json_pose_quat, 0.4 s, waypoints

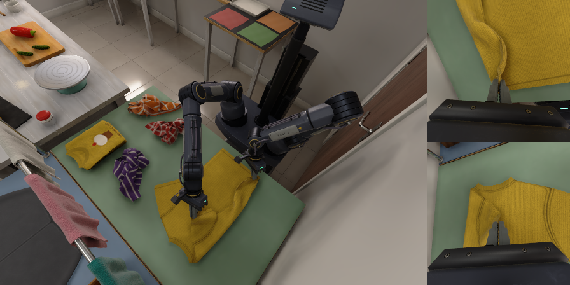R 649 86 861, 36 35 -86, 12 -94 -33, 2. L 336 176 859, 19 35 -92, -43 -81 -40, 4. Base. Camera 770 219 1747, -43 -29 -86, -65 75 7
{"right": {"position": [0.649, 0.086, 0.861], "rotation": [0.178, -0.964, -0.027, -0.193], "gripper": 0.002}, "left": {"position": [0.336, 0.176, 0.859], "rotation": [0.197, -0.949, 0.239, -0.050], "gripper": 0.004}, "base": [0.000, 0.000, 0.000]}

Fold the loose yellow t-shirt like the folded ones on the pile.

{"right": {"position": [0.658, 0.082, 0.856], "rotation": [0.260, -0.943, -0.032, -0.205], "gripper": 0.000}, "left": {"position": [0.327, 0.180, 0.854], "rotation": [0.278, -0.929, 0.233, -0.072], "gripper": 0.006}, "base": [0.000, 0.000, -0.001]}
